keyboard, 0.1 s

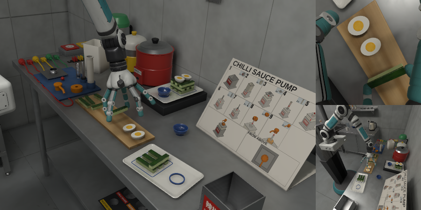R -81 571 980, 21 95 -23, -65 31 69, 135, tips 0 -77 148, 100 -33 139, 46 60 147, -46 60 147, -99 -32 140. Camera 672, 3 48 87, 100 -5 0

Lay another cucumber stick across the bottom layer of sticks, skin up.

> d15 r2 s22 q1 x3 little 3 1 1
